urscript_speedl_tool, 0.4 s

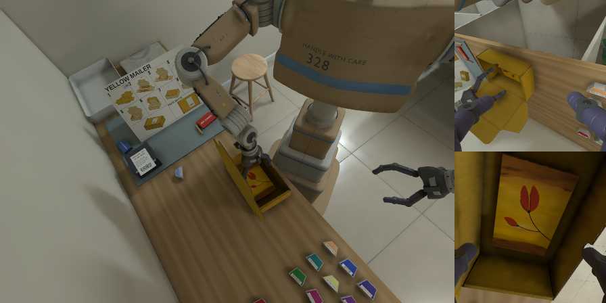R 23 850 355, 17 97 -19, 74 0 67, 114, tips 0 -66 146, 0 65 147. L 399 719 240, -68 70 21, 36 57 -74, 80, tips 0 49 147, 0 -48 147. Base. Camera 950, -10 88 47, 99 11 0

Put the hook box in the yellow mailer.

speedl(in_tool([0.001, 0.000, 0.000, 0.00, 0.00, 0.00]), a=5) # right
rq_move(25) # right
set_thumb([0.000, 0.000, 0.000]) # right
set_index([0.000, 0.000, 0.000]) # right
speedl(in_tool([0.000, -0.001, 0.001, 0.00, 0.00, 0.00]), a=5) # left
rq_move(94) # left
set_thumb([0.000, 0.000, 0.000]) # left
set_index([0.000, 0.000, 0.000]) # left
set_base([-0.058, -0.210, 0.580])
